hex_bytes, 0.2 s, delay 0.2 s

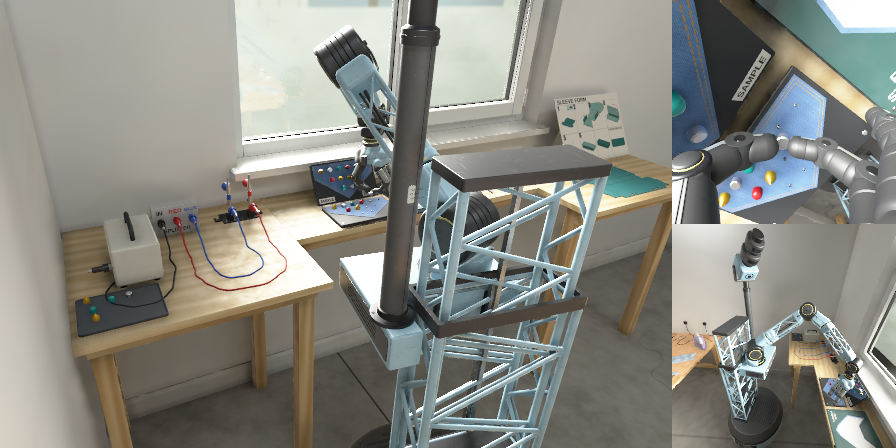R 149 721 1662, 6 100 -3, 87 -7 -50, 8, tips 0 -18 158, 30 95 176, 0 14 160, -30 96 176. Base. Camera 773, 1 46 89, 100 -3 0

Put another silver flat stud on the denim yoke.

80A7D9881800800800FFF800800800800800800800800800800800800800800800
